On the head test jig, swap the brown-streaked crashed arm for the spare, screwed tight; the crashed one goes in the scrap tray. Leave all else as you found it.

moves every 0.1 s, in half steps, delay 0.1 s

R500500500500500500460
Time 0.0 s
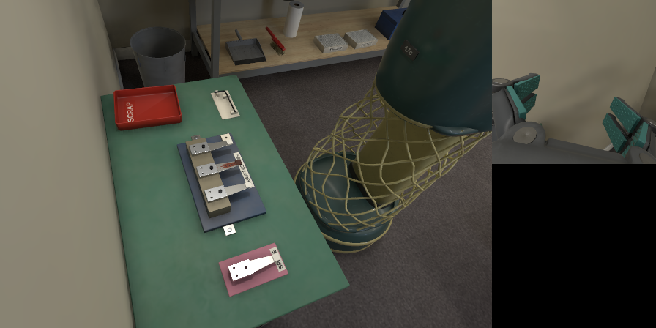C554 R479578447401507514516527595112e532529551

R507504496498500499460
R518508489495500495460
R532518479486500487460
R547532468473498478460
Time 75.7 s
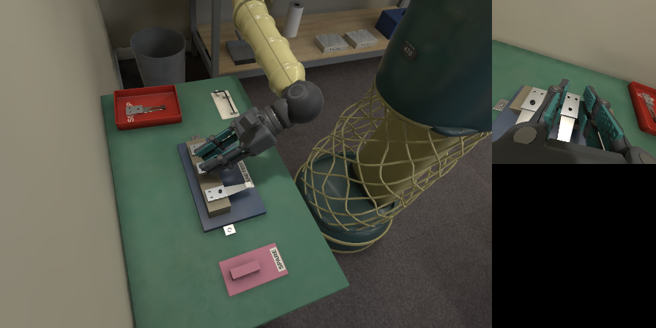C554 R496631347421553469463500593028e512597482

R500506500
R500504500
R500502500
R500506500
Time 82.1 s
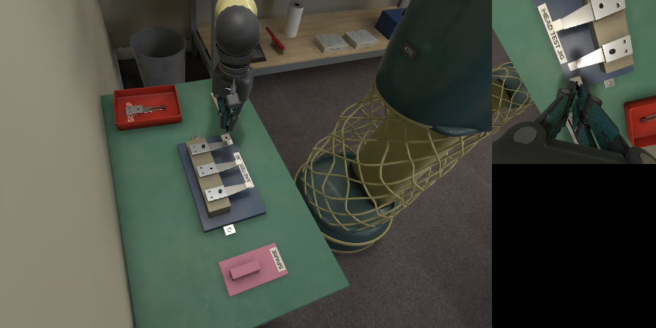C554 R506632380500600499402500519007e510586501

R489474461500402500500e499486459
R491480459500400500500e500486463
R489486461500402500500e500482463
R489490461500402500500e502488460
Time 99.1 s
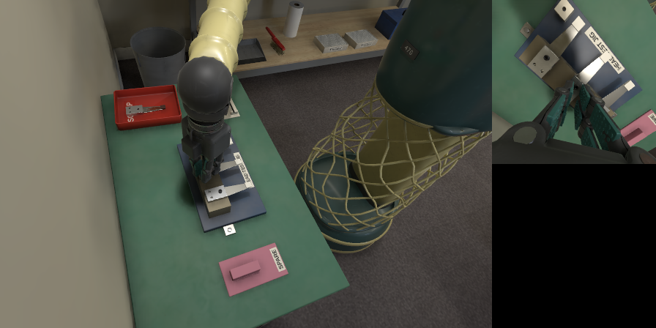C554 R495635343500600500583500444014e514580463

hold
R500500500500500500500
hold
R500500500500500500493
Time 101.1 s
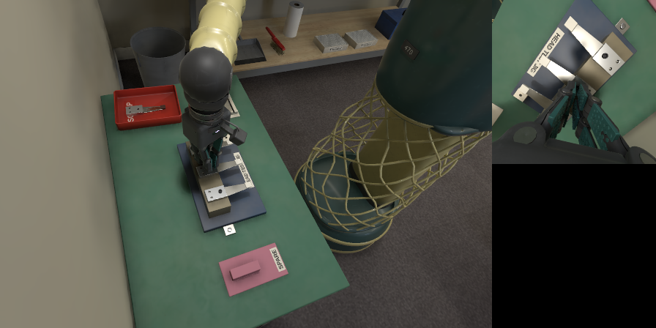C554 R495635351500600500423500436007e512581469

R517502502499598498500
R518502499500600500500e500506506
R518502497500600500500e501514502
R517502493499598498500
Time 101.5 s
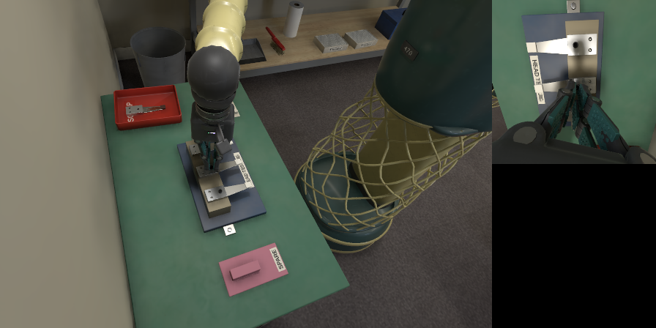C554 R498635352499600500400499505007e512582471

R516502491499598498500
R516502489499600498500
R515502486499600498500e503510489
R512502484499602498500e504514491
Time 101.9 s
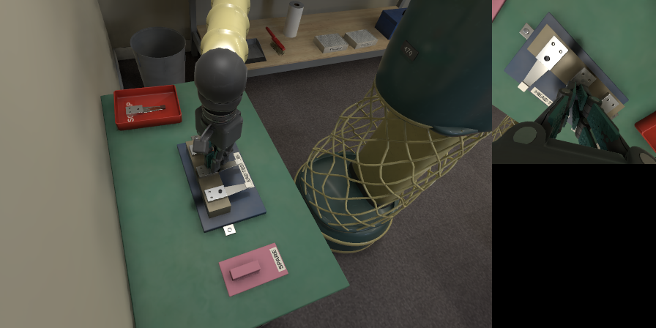C554 R500635351500600500423500564007e512583470

R510502483498602499500e503508487
R508502483498602499500e503510487
R504502482498604499500e503510489
R502502483499604498500e505512486
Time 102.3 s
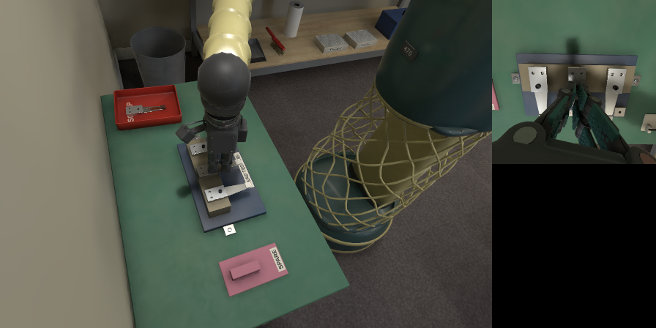C554 R502635348500600499489500599007e513584468

R498502484499602498500
R496502485498602499500
R494502487498600501507
R495502491500572500500
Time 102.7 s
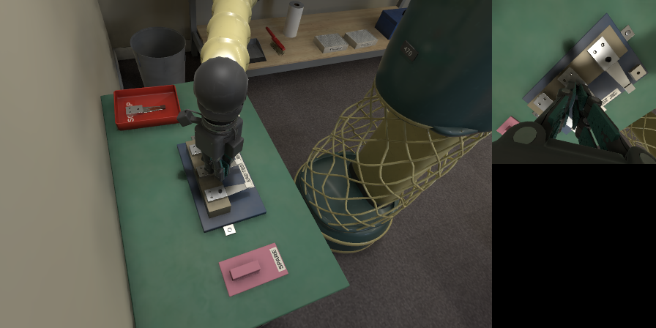C554 R501635344500600499569501572007e514585465

hold
hold
hold
R503500503498470501500e499510504
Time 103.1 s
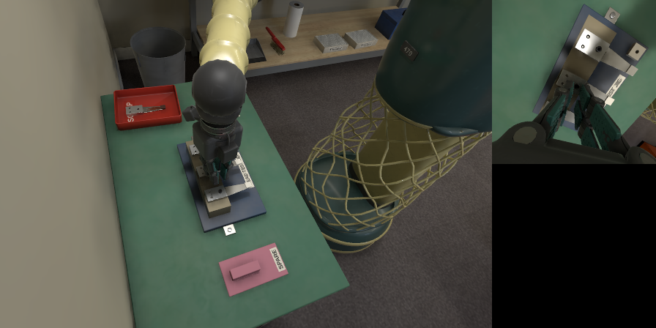C554 R500635343500600499583500556014e514585463

R508500506500426500500
R509498512500402500500
R508498514500396500500
R504498515500398500500e496498516
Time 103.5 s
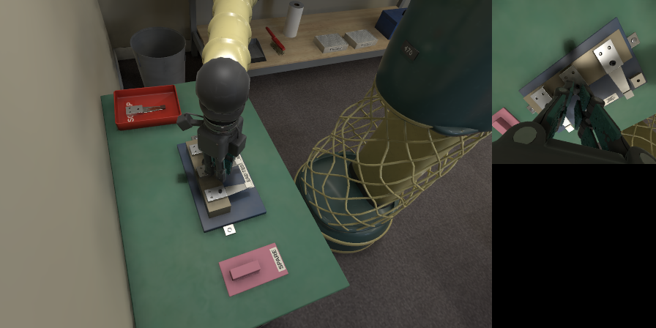C554 R502635345500600499542501591014e514585465

R502498514500398500500e497502511
R499500513500398500500
R495498514500398500500
R494500514500398500500
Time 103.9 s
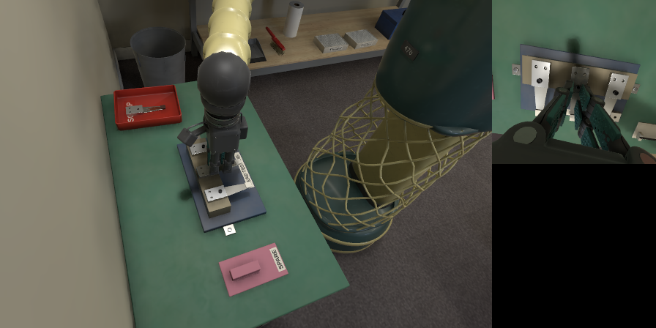C554 R502635348500600499466501594014e513584468

R491498511500398500500e497498513
R490498509500400500500e498500509
R489498505500402500500e499498504
R486498504500402500500e500494500
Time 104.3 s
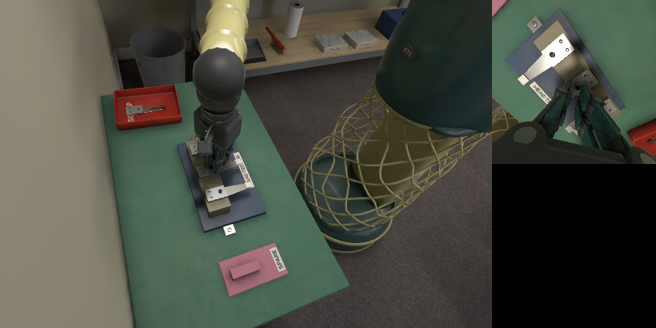C554 R500635351500600499411501545014e512583471

R488502501500402500500e500496500
R485500500500402500500e500492500
R487500497501402502500e500494494
R486496494501402502500e502494491
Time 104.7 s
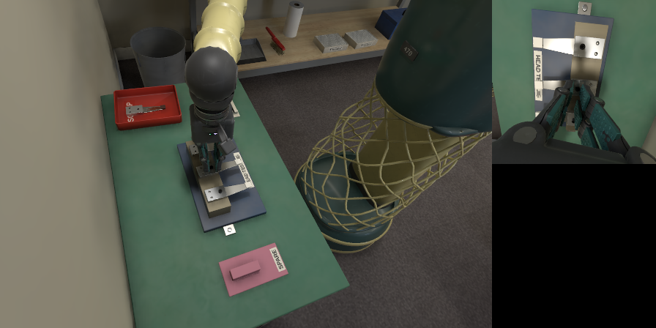C554 R497635351501600500404500473014e512582471

R489500491500402500500e503498487
R491500490500402500500e501498489
R493500489500402500500
R494500487500402500500
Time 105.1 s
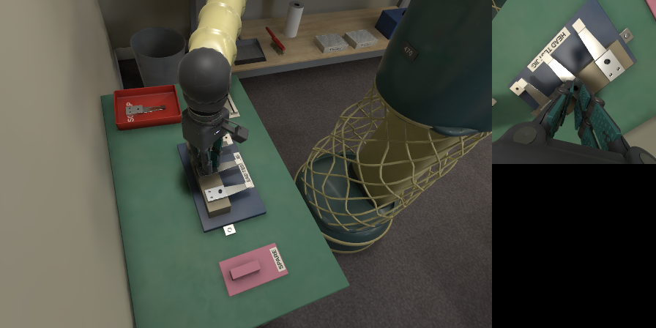C554 R494635349500600500448500415014e513581469

R496496485498400501500
R500500485501398502500
R503500487501398502500
R506500486500398500500
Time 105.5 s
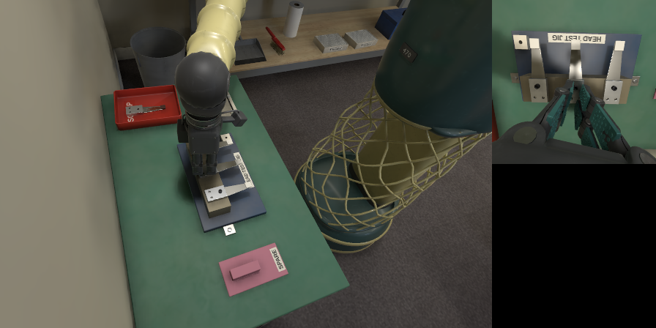C554 R494635346500600500511500401014e513580466

R507500488500398500500
R509500489498398501500
R510500491498412501493
R507500494500450500500
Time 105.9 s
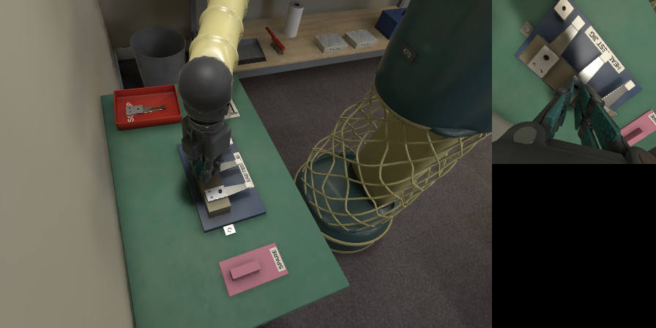C554 R495635343500600499582499443014e514578463

hold
hold
R500500500500514500500
R497500503500554500497
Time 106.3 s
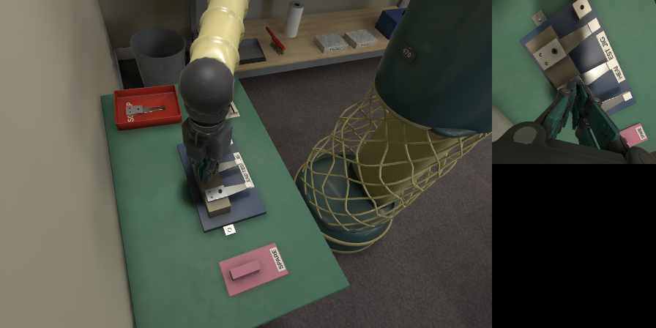C554 R496635343500600499589500455007e514578463

R494500508500590500500
R494500510500604500500
R497500511500606500500
R499500513500604500500
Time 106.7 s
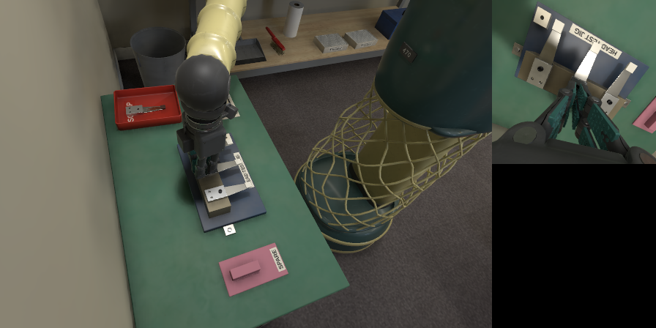C554 R494635345500600499544500410006e514577464

R504500514499604498500
R506500513499604498500
R509500512500602500500
R511500509500600500500
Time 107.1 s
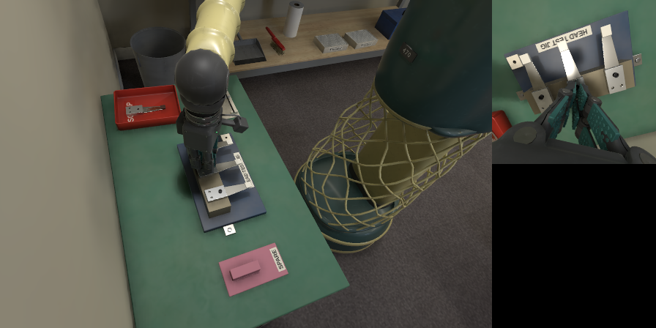C554 R493635349500600499469499405006e513576468

R515500508499600498500
R516500506499600498500
R518502504499600498500
R519502501499600498500
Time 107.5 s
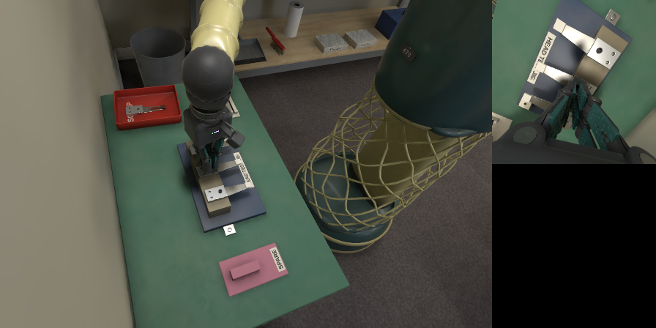C554 R495635351499600500413499451006e512574470

R518502497499600498500
R519502495499600498500
R519502493499600498500
R516502489499600496500
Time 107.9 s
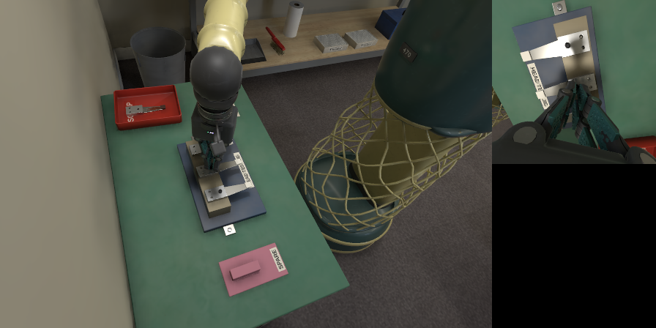C554 R498635352499600500401499514006e512572471

R515502488498598499500
R513502486498600499500
R512502482499602498500
R507502481499604498500
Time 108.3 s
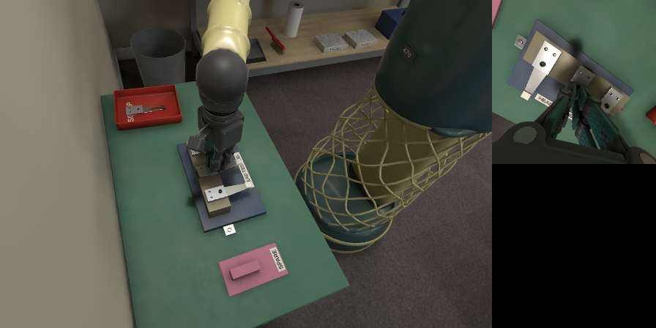C554 R501635350500600500444500583006e513570470

R505502482498604499500
R504502482498602501500
R499502482498602501500
R497502482500604500500
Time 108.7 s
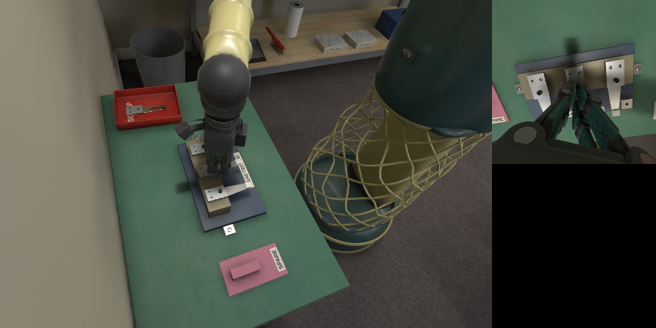C554 R502635346500600500518500598006e514567467

R494502485498604499500
R492502488498602501500
R495502491498572501500
R499502496500530500500
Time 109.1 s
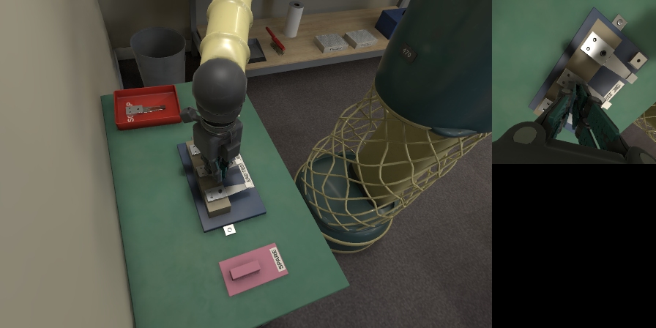C554 R501635344500600500580500561006e515564463

Re490620509
hold
R502502499498502499500
hold
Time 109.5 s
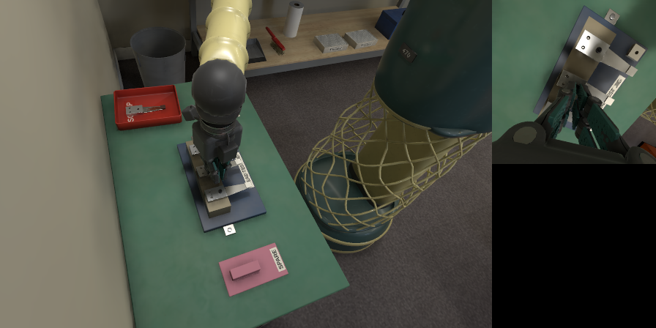C554 R500635343500600500583500556006e514577463

hold
R500500500500500500500
hold
hold
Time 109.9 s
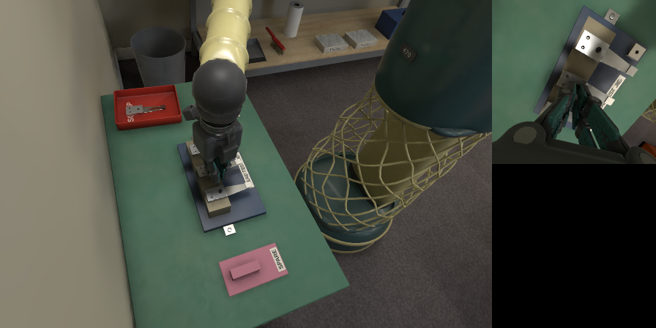C554 R500635343499600499583501555006e514578464

hold
hold
R500500500500500500507
hold
hold
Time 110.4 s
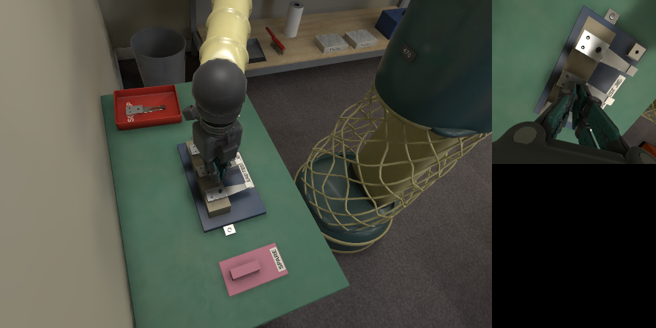C554 R500635343499600499583501555010e514578464

hold
R504500501499478498500
R510500506499436498500
R511500511500408500500
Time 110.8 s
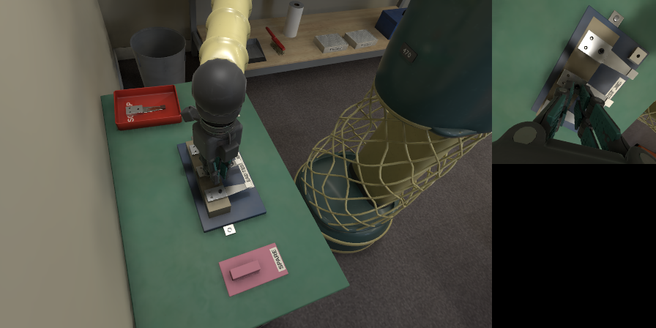C554 R501635344500600499575500566013e514578464

R508500514500400500500
R504500514500398500500e496506516
R502500514500398500500e495506514
R502500514500398500500e497502511
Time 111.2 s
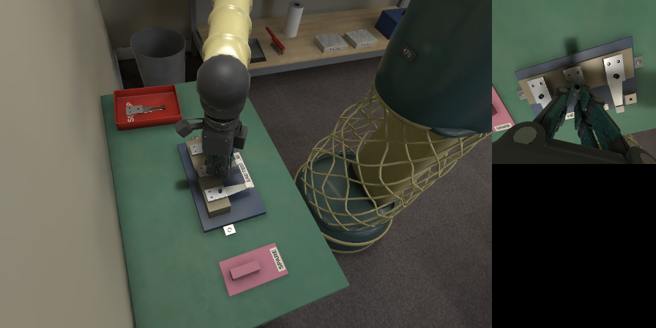C554 R502635347500600499510501600013e513578467

R497498513500398500500e497500513
R495498514500398500500e497500513
R491498513500398500500e497500511
R490498509500400500500e498500509
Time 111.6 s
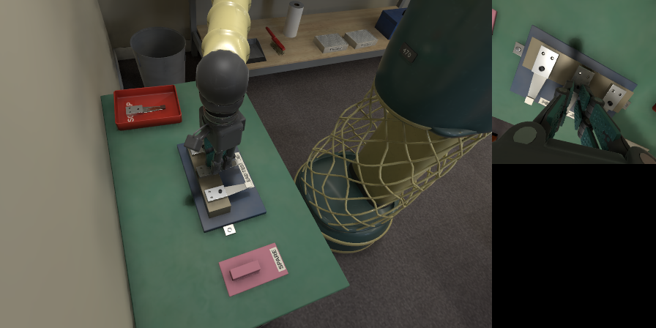C554 R501635350500600499438501578013e512578470

R489500505500402500500e499500504
R488500503500402500500e497498505
R486500504500402500500e499502502
R486498502500402500500
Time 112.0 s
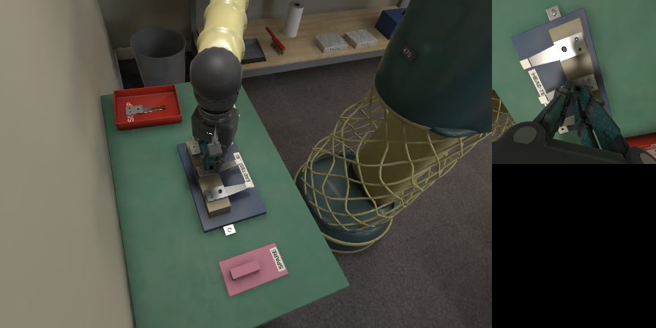C554 R499635351501600499401501515013e512578471

R487498497500402500500
R488500493500400500500
R489500491501400502500
R489500491499402502500e501504489
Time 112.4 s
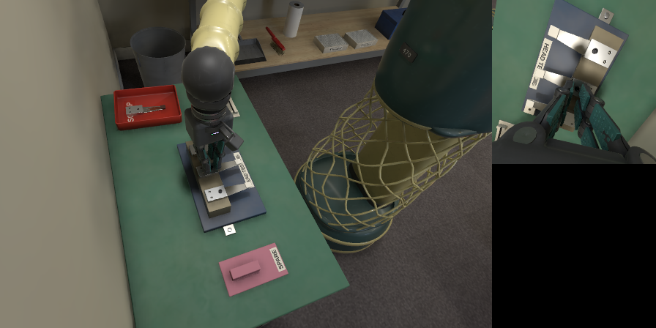C554 R496635350501600500417501444013e512578470

R491500490498402501500e502508491
R493500489500402500500e503502487
R496500486500402500500e502500485
R500500484501400502500e504502482
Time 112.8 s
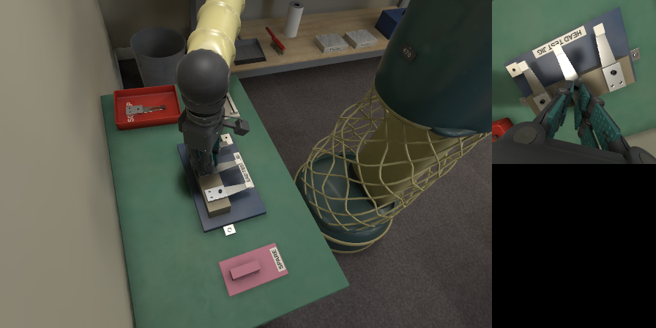C554 R494635348500600499477500403013e513578468

R502500485501398502500
R505500486500396500500
R506498486500398500500
R509500489500400500500
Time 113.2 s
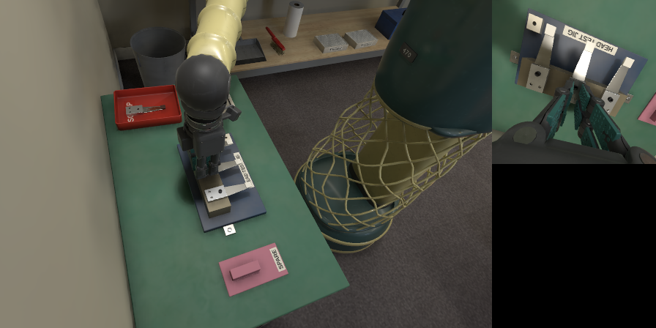C554 R494635345500600500552499414013e514578464

R510500491500404500493
R507500494498436501500
hold
hold
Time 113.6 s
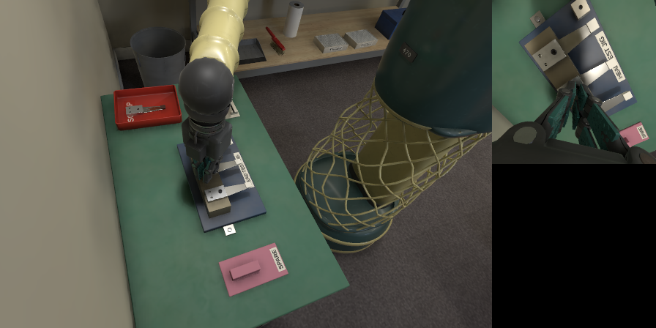C554 R496635343500600499589499455007e514577463

R502500499500506500500
R499500502500540500500e499508502
R493500506500582500500
R492500510499602498500
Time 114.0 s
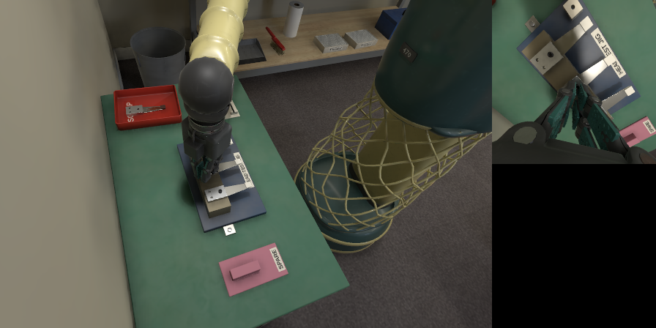C554 R495635344500600499579500439007e514578463

R495500512499606498500
R497500513500606500500e496504509
R501500512502606499500e497508511
R504500514501604498500
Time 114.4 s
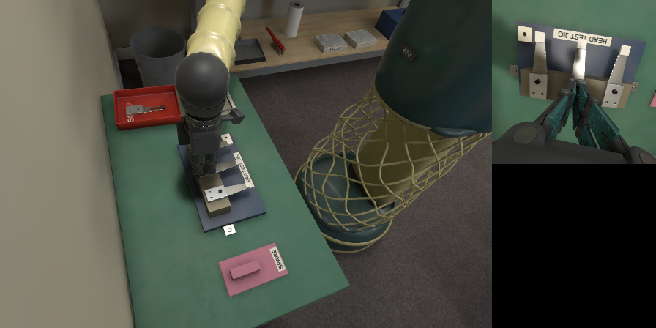C554 R493635347499600499513499401007e513578466

R508500512499602498500
R509500512500602500500
R513500509500600500500e497502511
R514500506499600498500e496506509
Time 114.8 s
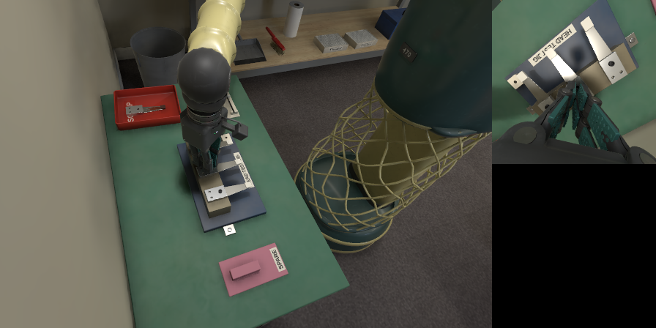C554 R494635349500600499449499414007e512578469

R516500504499600498500e498504507
R517500502499600498500e499504504
R518500499499600498500
R518500497499600498500
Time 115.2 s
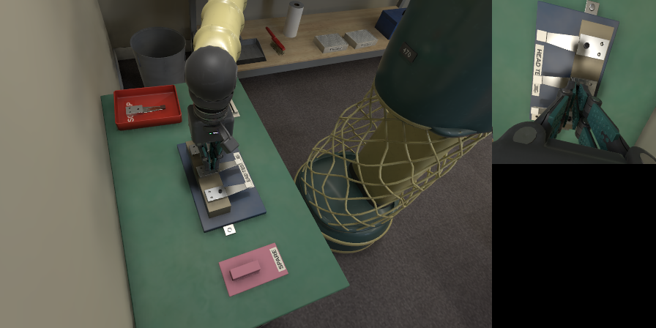C554 R497635352500600500402499480007e512578471

R517502495499600498500
R516502491499600498500e499508496
R516502489499600498500
R515502488498600499500
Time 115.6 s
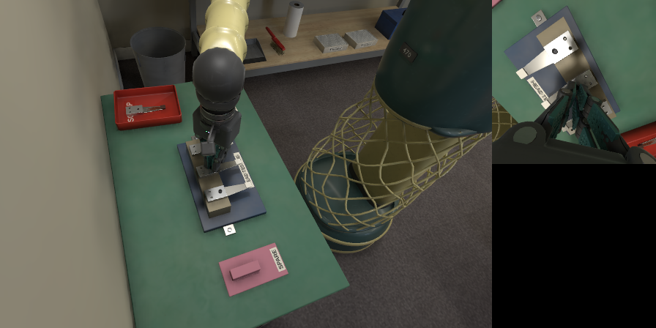C554 R500635351500600500414500552007e512578471

R512502484498602499500
R510502483499604498500e503506487
R507502481499604498500e502508485
R505502482498604499500e503504487
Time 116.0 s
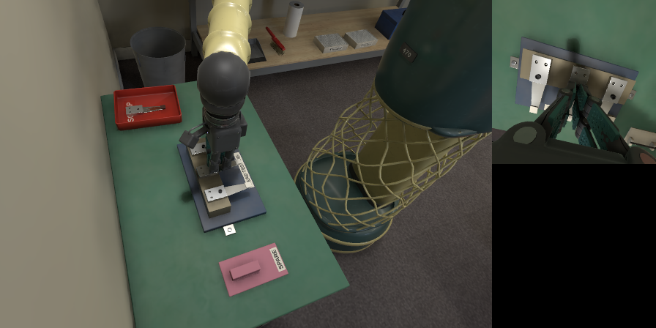C554 R502635348500600500474500596007e512578469

R502502483498604499500e503504487
R498502484498604499500e503504487
R496502485498604499500e501502487
R494502487499604498500e503504489
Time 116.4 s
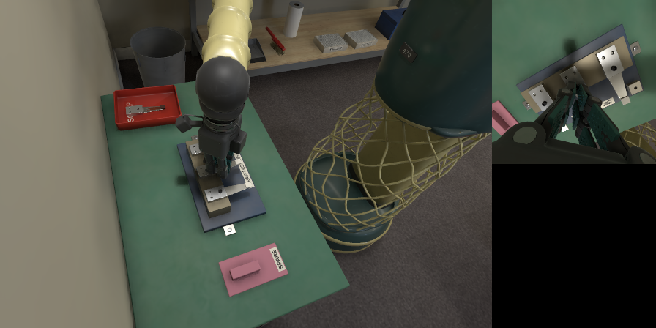C554 R502635345500600499540500592007e513578466

R493502489500584500508e502504491
R497502497500542500500
R500500500498512501500
hold
